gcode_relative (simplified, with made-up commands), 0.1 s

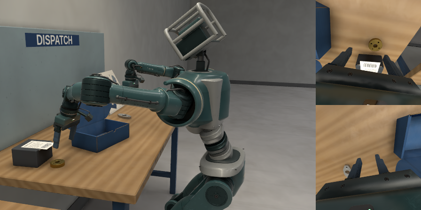R 498 -236 165, 3 1 -100, 2 100 1, 40. L 506 311 98, 24 2 -97, -8 100 0, 92. Base. Camera -275 1167 515, 38 -90 -23, -92 -40 2

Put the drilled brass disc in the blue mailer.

T1 G91 G1 X0.6 Y-6.8 Z0.7
T2 G91 G1 X0.0 Y8.8 Z-2.5 A-0.1 B-0.6 C0.7 S91.8
